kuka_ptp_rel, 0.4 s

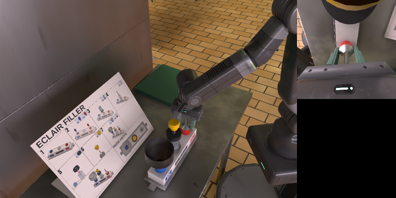R joints 0 27 100 0 53 121, 471 -65 926, 0 0 -100, 86 -52 0, 41. Torso joints 418. Camera 625 575 1668, -2 -74 -67, -99 8 -7

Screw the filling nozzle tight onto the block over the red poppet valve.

PTP_REL {A1 0.01, A2 0.08, A3 -0.05, A4 -0.01, A5 0.00, A6 14.07}
GRIP(35.2)
